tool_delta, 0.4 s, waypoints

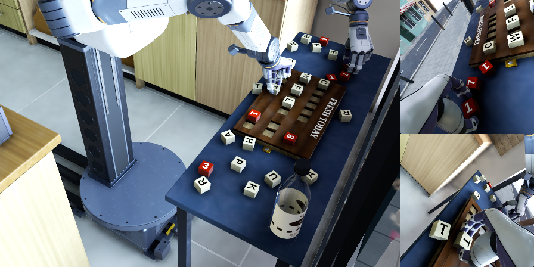R 260 791 1047, 19 98 -10, 46 0 89, 25, tips 15 26 124, 24 67 125, 6 66 125, -10 43 56, -22 42 51. L 547 807 1193, 0 100 0, -7 0 100, 38, tips 15 -21 124, 24 -74 126, 6 -73 125, -10 -40 66, -22 -39 60. Base. Camera 1588, 2 69 72, 100 -3 0

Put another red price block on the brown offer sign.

R500499502501499500485t501516495i499494498m500491496r500500500l500500500 L500499500500500500499t499500500i500500500m500500500l500499499 B499500500
